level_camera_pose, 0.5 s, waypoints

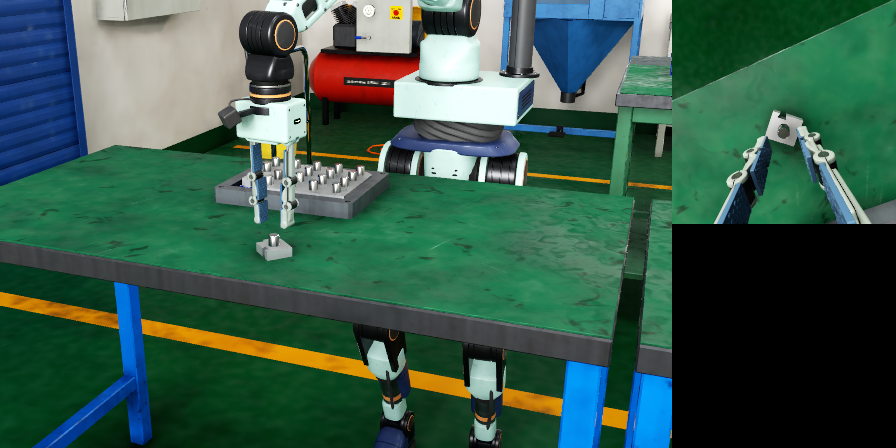R -102 406 1222, 0 100 0, -87 0 50, 37. Base. Camera 480, 0 33 94, 100 0 0
R475602555500600500413500550037 B500500500

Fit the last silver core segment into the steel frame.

R475603555500600499412500548037
